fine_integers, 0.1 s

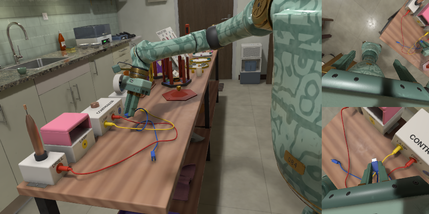R 474 -416 85, 38 27 -89, 57 -82 -1, 17. L 412 -5 437, 0 0 -100, 0 -100 0, 110. Base. Camera 444 367 406, -10 -92 -37, -99 14 -9
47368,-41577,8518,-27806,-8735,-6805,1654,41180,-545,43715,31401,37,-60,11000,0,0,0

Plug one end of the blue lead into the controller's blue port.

47242,-46259,8776,-29430,-4697,-7244,877,41198,-541,43708,31408,37,-51,11000,-2,2,1
